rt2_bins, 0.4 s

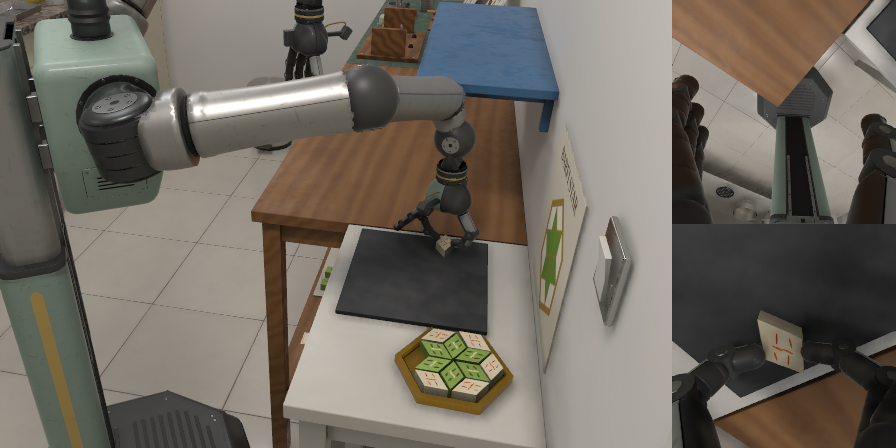R 662 -193 26, 2 -1 -100, -48 88 -2, 26, tips 0 -23 129, 23 103 129, 0 20 131, -23 103 129. L 473 109 272, 0 0 -100, 0 -100 0, 126, tips 0 76 145, 23 -74 147, 0 -74 147, -23 -74 147. Base. Camera 34 -1141 741, 32 79 -52, 93 -37 2

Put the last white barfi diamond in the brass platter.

0 127 127 135 128 128 128 233 128 129 127 128 121 134 128 125 128 128 120 134 128 128 128 128 128 128 0 128 128 128 128 128 128 128 128 128 128 128 128 128 128 128
